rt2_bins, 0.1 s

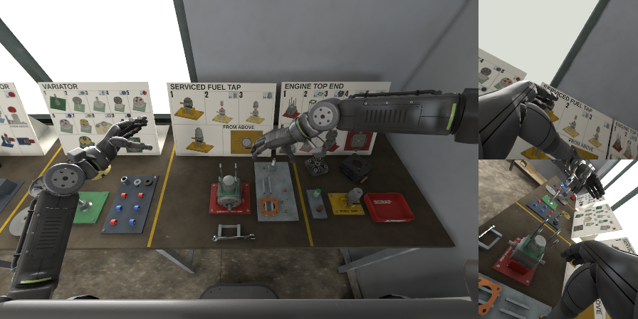R 480 -101 214, 2 1 -100, 18 98 1, 81, tips 13 -20 98, 18 95 101, 4 97 101, -10 98 98, -24 94 81. L 504 255 299, 38 -90 -22, -92 -35 -17, 81, tips 13 10 103, 18 -89 104, 3 -89 105, -11 -90 102, -24 -88 86. Base. Head 0 53. Camera 128 0 675, 60 0 -80, 0 -100 0

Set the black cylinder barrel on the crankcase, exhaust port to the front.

0 131 111 126 129 128 121 0 128 130 129 128 126 129 128 126 129 128 128 128 128 128 128 128 128 128 128 128 128 0 128 128 128 128 128 128 128 128 128 128 128 128 128 128 128 128 128 128 128 128
